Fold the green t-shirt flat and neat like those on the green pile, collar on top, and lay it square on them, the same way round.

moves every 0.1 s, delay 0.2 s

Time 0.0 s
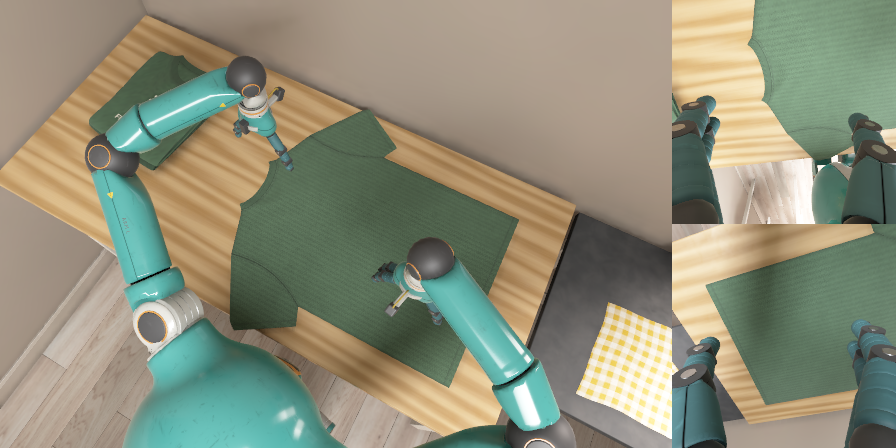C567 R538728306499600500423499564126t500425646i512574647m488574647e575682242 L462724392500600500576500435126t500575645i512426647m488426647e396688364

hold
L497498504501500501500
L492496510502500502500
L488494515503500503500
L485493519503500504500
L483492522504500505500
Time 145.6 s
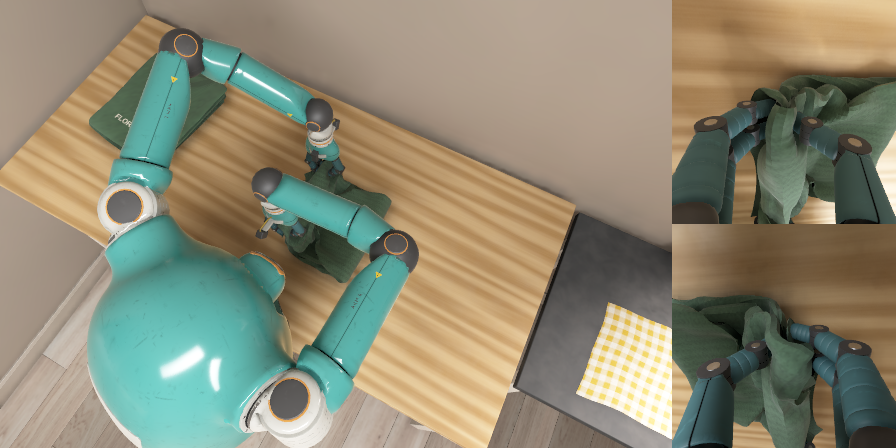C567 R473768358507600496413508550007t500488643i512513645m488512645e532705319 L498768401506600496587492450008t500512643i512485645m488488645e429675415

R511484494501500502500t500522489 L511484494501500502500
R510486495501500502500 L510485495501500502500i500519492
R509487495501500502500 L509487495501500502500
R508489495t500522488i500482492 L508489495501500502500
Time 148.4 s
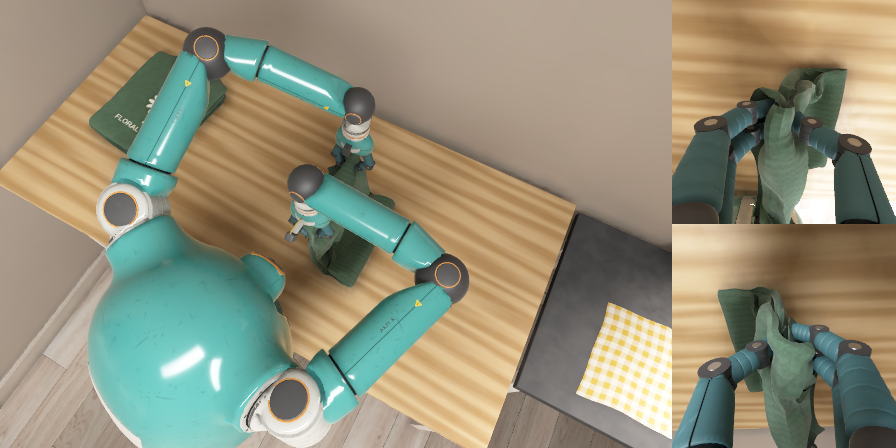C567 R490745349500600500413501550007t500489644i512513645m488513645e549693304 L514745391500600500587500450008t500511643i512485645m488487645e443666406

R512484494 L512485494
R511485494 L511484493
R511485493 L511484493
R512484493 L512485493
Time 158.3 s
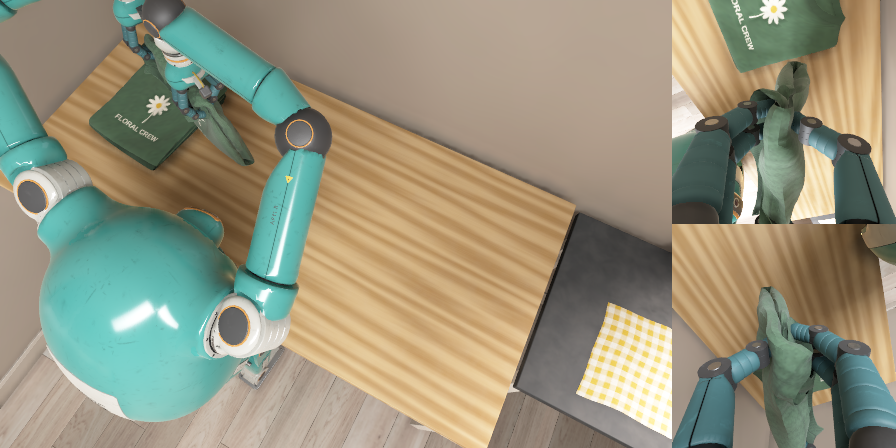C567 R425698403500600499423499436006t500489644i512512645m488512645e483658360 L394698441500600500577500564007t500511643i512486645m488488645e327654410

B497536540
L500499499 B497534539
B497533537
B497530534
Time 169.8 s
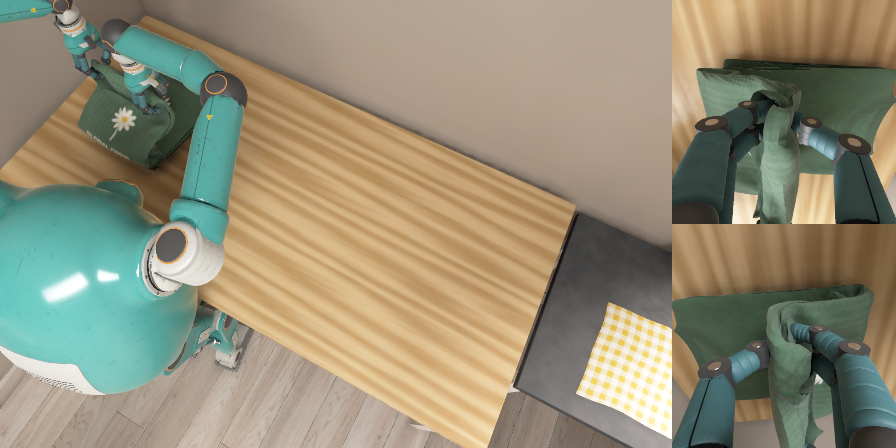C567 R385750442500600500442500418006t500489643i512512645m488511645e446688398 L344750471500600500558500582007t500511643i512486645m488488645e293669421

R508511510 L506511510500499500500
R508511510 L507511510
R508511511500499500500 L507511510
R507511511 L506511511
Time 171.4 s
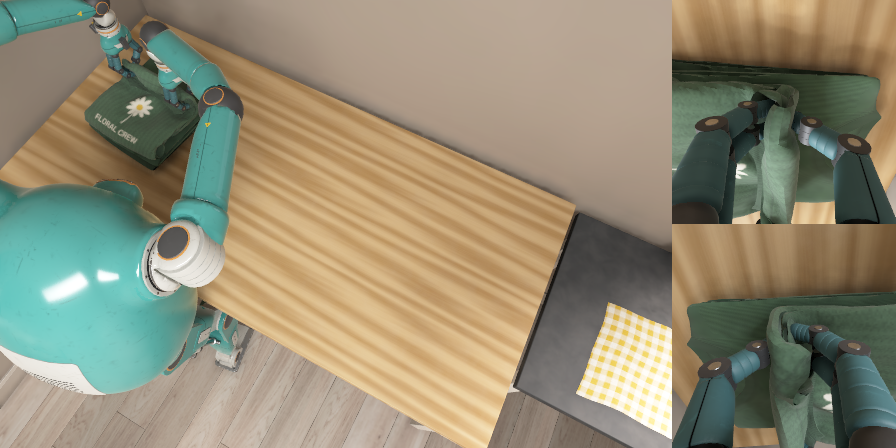C567 R395766457500600500444500417006t500489643i512512645m488511645e441700399 L354766485500600500556500583007t500511643i512486645m488488645e310683429

hold
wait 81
R498496496e503493500 L497496497
R495492493 L495492493
R494489491 L494488491
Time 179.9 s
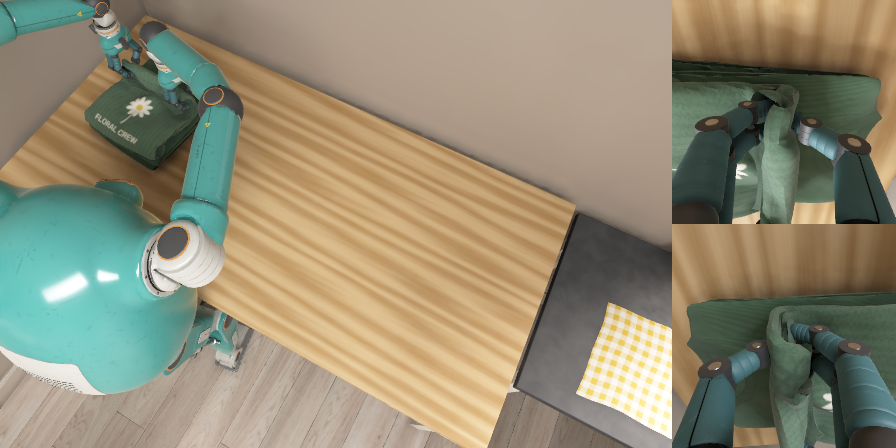C567 R395766457500600500444500417006t500489643i512512645m488511645e442698399 L353766485500600500556500583007t500511643i512486645m488488645e310682429

R493488489 L493488489
R492486488 L491486488
R491485486 L491485487
R491483485 L490484486
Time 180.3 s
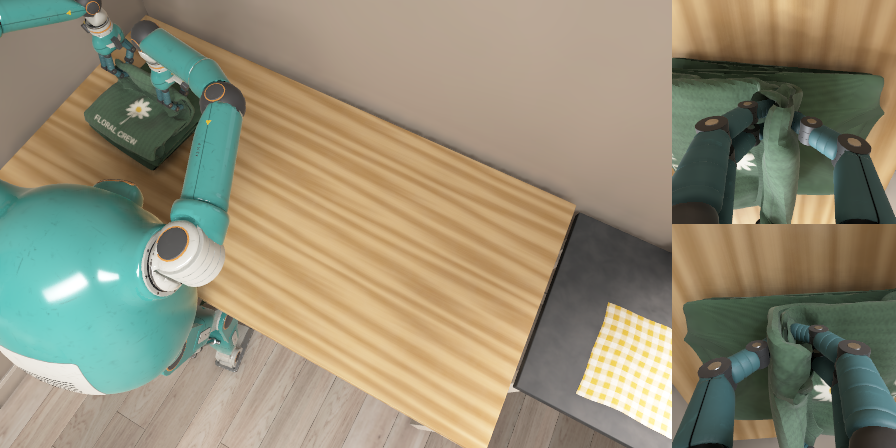C567 R392760452500600500444500417006t500489643i512512645m488511645e444695399 L350760480500600500556500583007t500511643i512486645m488488645e303677427

R490482485 L490483484e484484490
R489482484 L490481484e483483488
R489482483 L489481484e482486488
R489482483 L489483483499500500500e482488488
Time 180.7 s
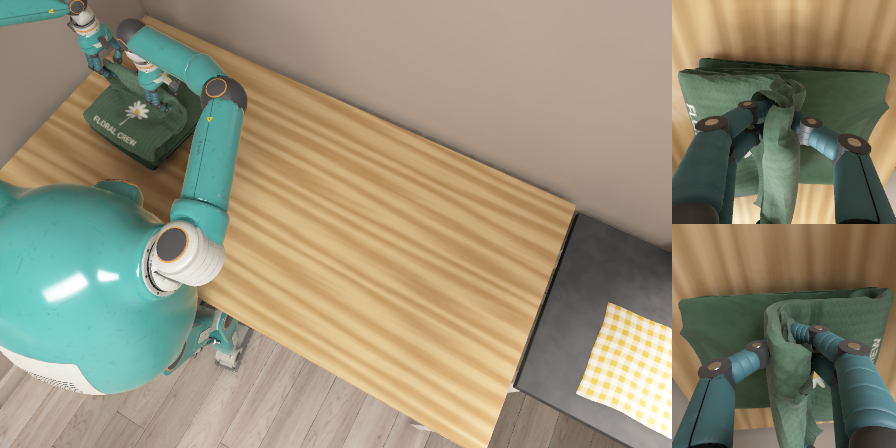C567 R387753446501600500444500417006t500489643i512512645m488511645e445690399 L346753474500600501556499583007t500511643i512486645m488488645e296671423

R489481484500500501500 L490481484
R490482484 L489482484
R490482484500500500500 L490482485
R490483485 L491483486
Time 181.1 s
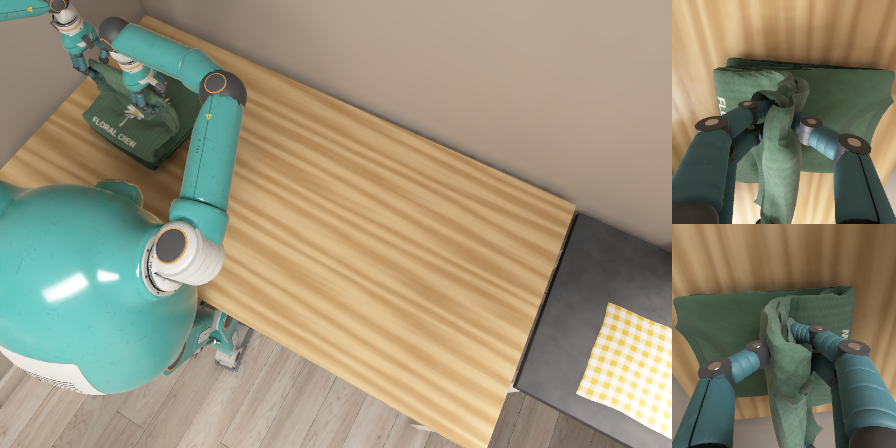C567 R383745439500600500443500418006t500489643i512512645m488511645e446685398 L341745467500600500556500583007t500511643i512486645m488488645e288666417

R491484486e497487498 L491484486
R492486488 L492486487
R492487489 L492487489
R494489490 L493489491
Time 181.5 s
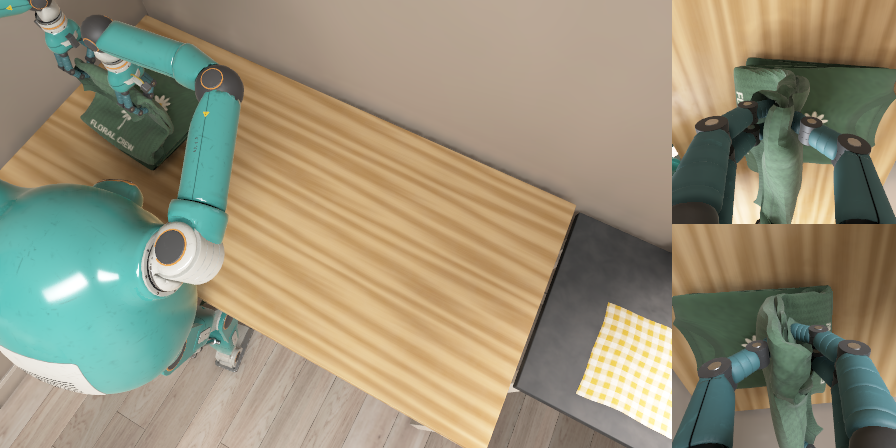C567 R379738433500600501443500418006t500489643i512512645m488511645e444680397 L337738461500600500556500583007t500511643i512486645m488488645e282663412

R495491491 L495490492
R497495495 L497495495
hold
L500500500500501500500
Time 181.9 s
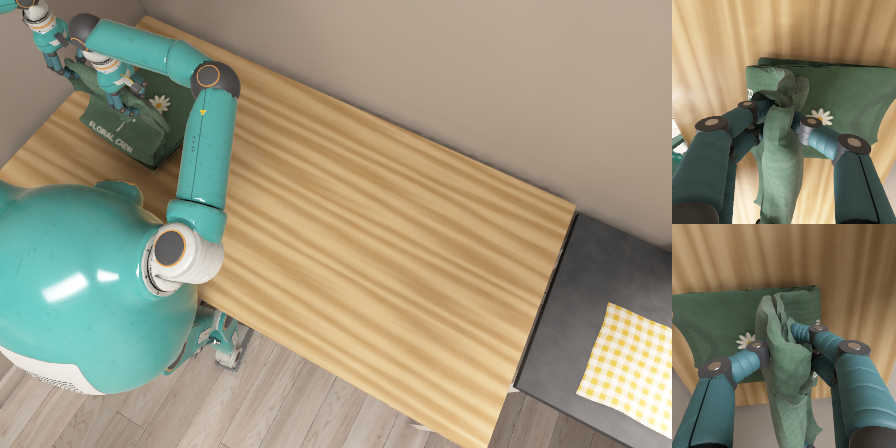C567 R376734429500600500443500418006t500489643i512512645m488511645e444678397 L335734458500600500556500583007t500511643i512486645m488488645e279662410

hold
hold
hold
hold
hold
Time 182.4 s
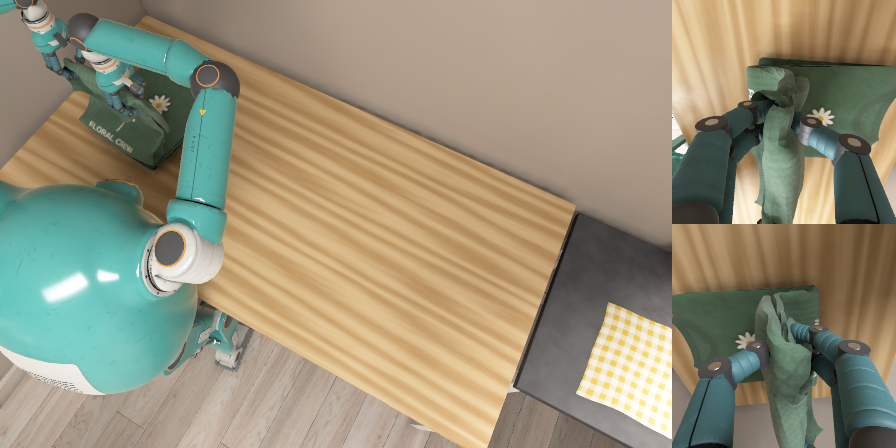C567 R376734429500600500443500418006t500489643i512512645m488511645e444678397 L335734457500600500557500582007t500511643i512486645m488488645e279662410

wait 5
R497492495 L497492496
R493484490 L494484491
R492480488500500500500 L492481488
R492481487 L492482488
R492482488 L492481488
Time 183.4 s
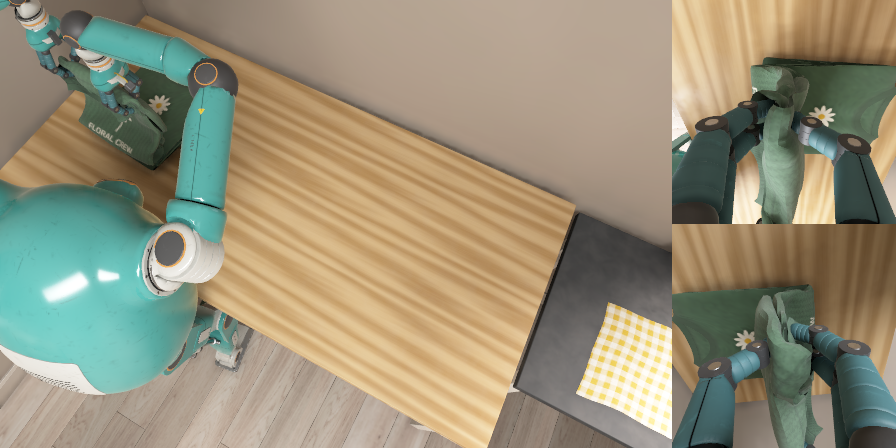C567 R374729426500600500443500418006t500489643i512512645m488511645e443675396 L333729454500600501557500582007t500511643i512486645m488488645e276661407

R492481489 L492481489
R493481488e495486496 L492482488
R493482488e495485495 L493482488e492495488
R493482489 L493482489499499500500
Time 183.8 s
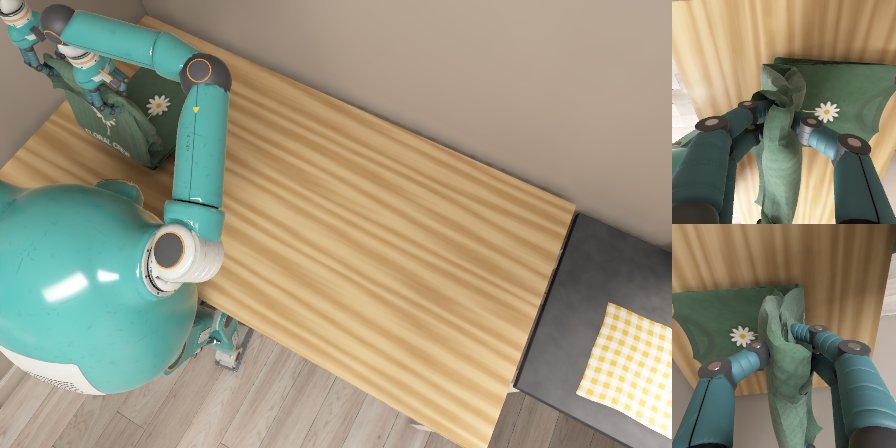C567 R371721421500600500443500418006t500489643i512512645m488511645e440670395 L329721449500600501557500582007t500511643i512486645m488488645e271660402

R492482489 L493483489
R493484489 L493484490
R493485490 L493484490
R493486490 L493486490
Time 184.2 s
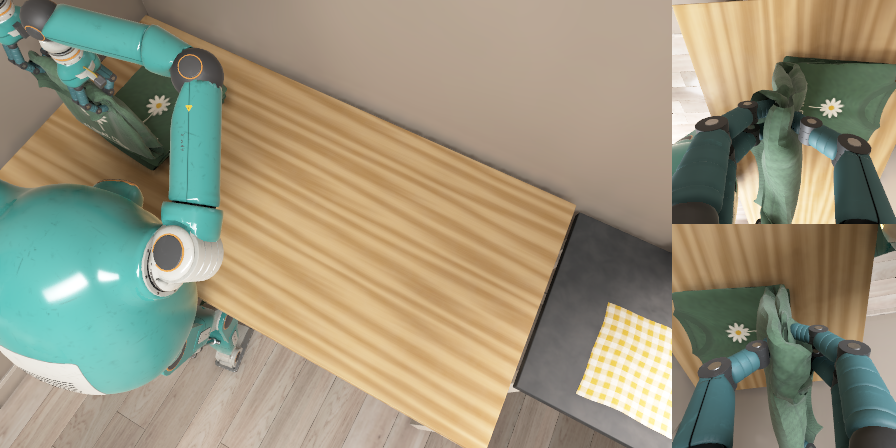C567 R368713416500600500443500418006t500489643i512512645m488511645e438665393 L326714445500600500557500582007t500511643i512486645m488488645e268659398

R494486490 L494487490
R494488491 L494488490
R494491491 L494491491
R494495490 L494495491
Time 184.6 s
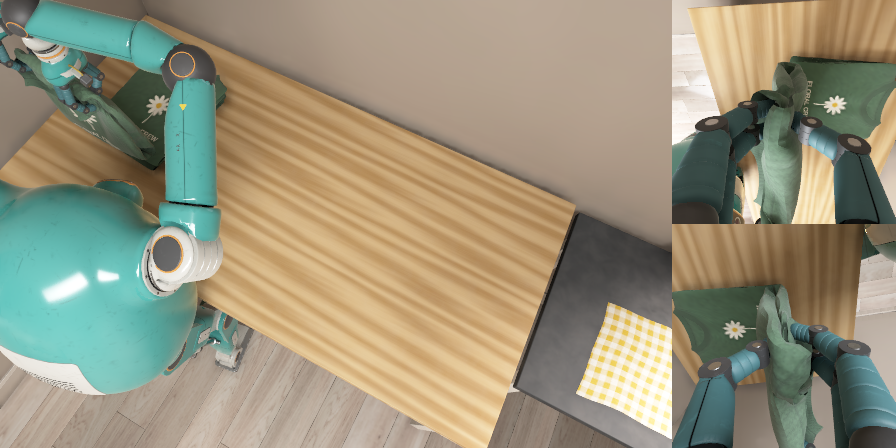C567 R365708412500600500443500418006t500489643i512512645m488511645e436662392 L324708440500600500557500582007t500511643i512486645m488488645e265659394

R494499490 L494500490
R494503490 L494503490
R494505491 L494504491
R496504495 L496503495
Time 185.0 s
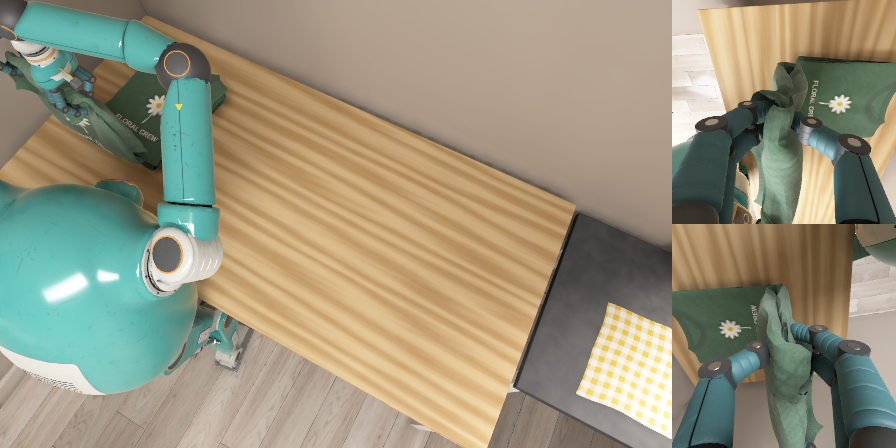C567 R362707408500600500443500418006t500489643i512512645m488511645e434661392 L321707436500600500557500582007t500511643i512486645m488488645e262661391

hold
hold
R501500500
hold
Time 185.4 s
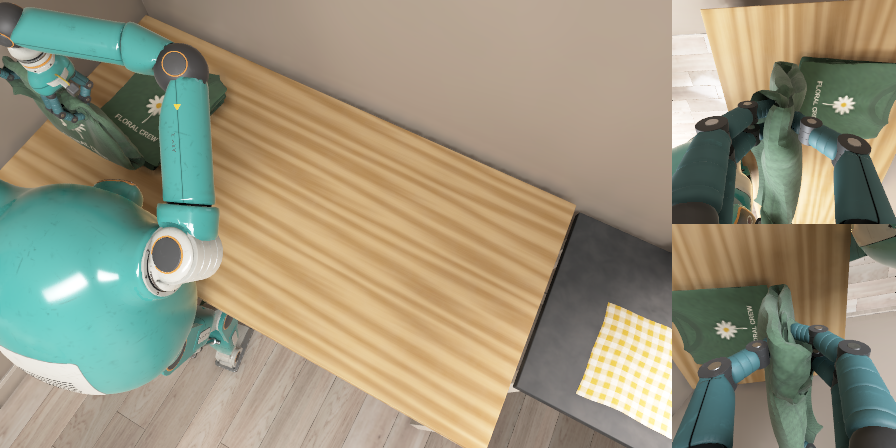C567 R361708406500600500443500418006t500489643i512512645m488511645e433662392 L320708435500600500557500582007t500511643i512486645m488488645e261662390

hold
hold
hold
hold
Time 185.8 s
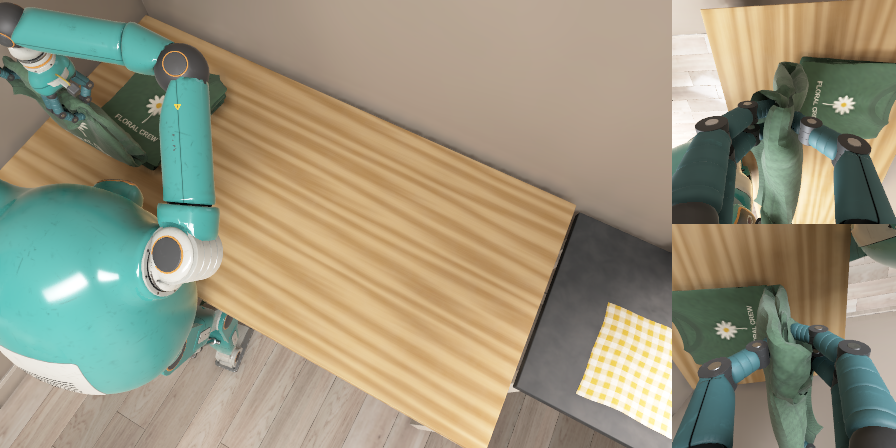C567 R361708406500600500443500418006t500489643i512512645m488511645e433662392 L320708435500600500557500582007t500511643i512486645m488488645e261662390

hold
R501508501 L501508501
R502517503e504507503 L502517503
R504520505e505507503 L503520506
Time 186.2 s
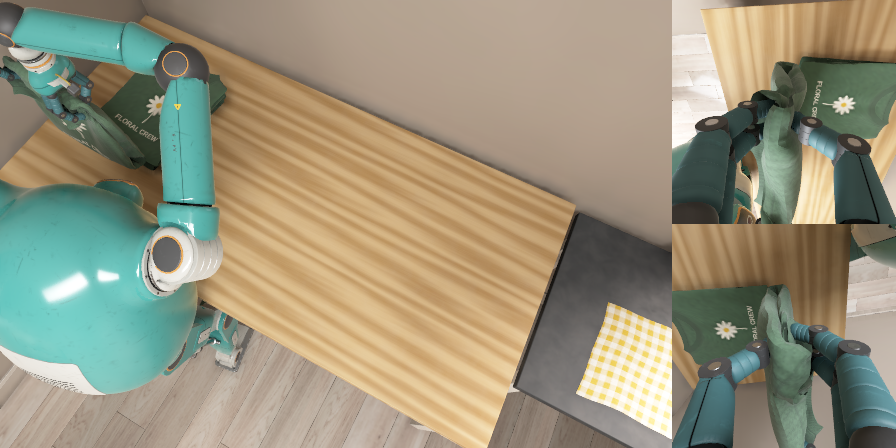C567 R361709406500600500443500418006t500489643i512512645m488511645e434662392 L320709435500600500557500582007t500511643i512486645m488488645e261662391

R504517507 L504517507
R506514509 L506514509
R508511512 L508510512
R510507514 L510507515
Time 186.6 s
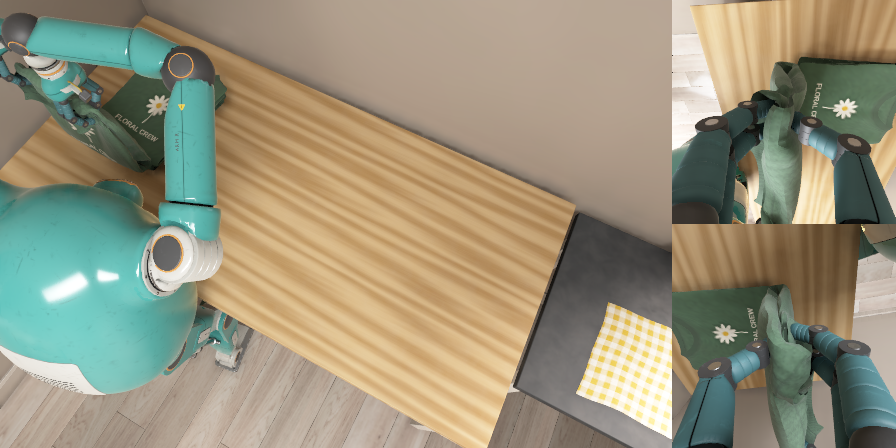C567 R363717409500600500443500418006t500489643i512512645m488511645e436666394 L322717438500600500557500582007t500511643i512486645m488488645e262662393

R511506515 L510506516e512493510
R511505516 L510505516
R511505516 L510505516
R510505516 L510506516
